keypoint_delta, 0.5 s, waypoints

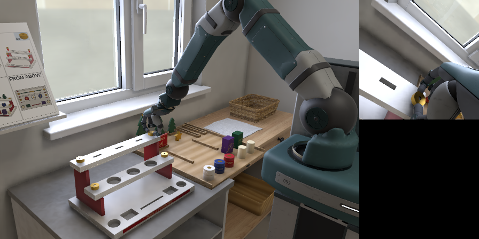R -90 470 1088, -4 100 -2, -63 -1 77, 10, tips 12 30 107, 20 64 108, 6 45 63. Base. Camera 1439, 1 35 94, 100 -3 0

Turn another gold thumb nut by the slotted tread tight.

R500502499507500493498500505t499494501i500506500m500500500 B500500500
